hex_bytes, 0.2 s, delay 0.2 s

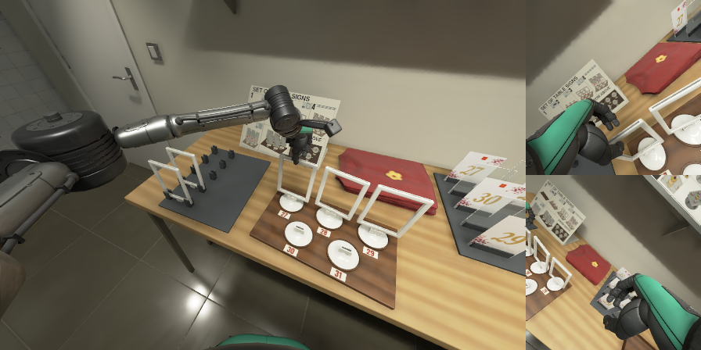R 487 112 104, 0 100 1, 29 -1 96, 22, tips 15 28 124, 24 65 125, 6 65 125, -10 40 66, -21 39 59. L 107 341 445, 3 100 5, -51 6 -86, 26, tips 15 -26 124, 23 -67 125, 6 -68 125, -10 -40 66, -21 -39 60. Base. Head 4 41. Camera 566, 0 68 73, 100 0 0

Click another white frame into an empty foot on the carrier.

800800800800800800C4E800800800800800800800800800800800800800800800A207ED7BC8097F5847BA8800800800800800800800800800800800800800800800800800800800800
